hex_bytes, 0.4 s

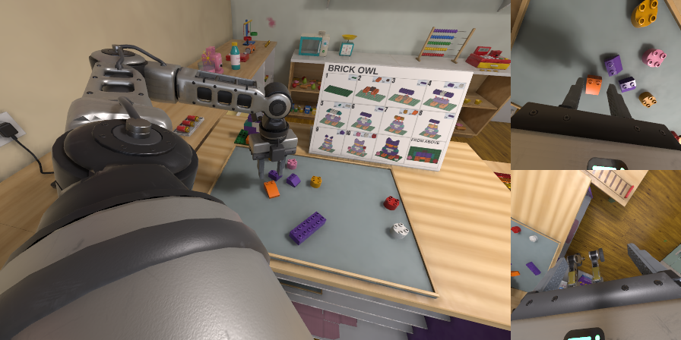R 505 116 -47, 0 100 0, 50 0 -87, 110. L 43 390 410, 0 100 1, 97 0 24, 44. Base. Head 60 43. Camera 455, 0 68 73, 100 0 0

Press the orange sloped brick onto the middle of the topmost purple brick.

8008008008008008000007687EB87A7FD8057419AB800800800800800
